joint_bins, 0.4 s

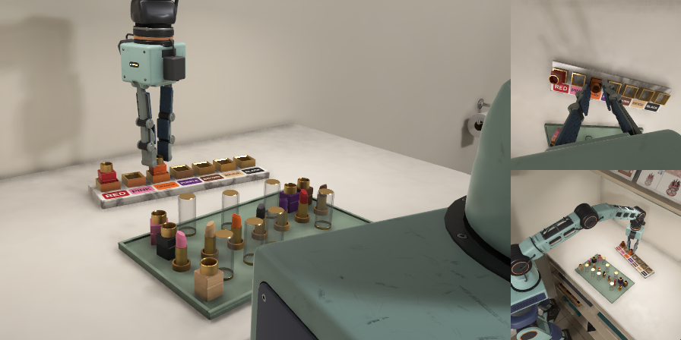R joints -2 67 5 48 -5 65 -29, 706 46 66, 0 0 -100, 57 -82 0, 28. Torso joints 403. Camera -92 263 328, 84 -43 -34, -44 -90 4

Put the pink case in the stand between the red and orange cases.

127 121 126 133 130 129 137 51 128
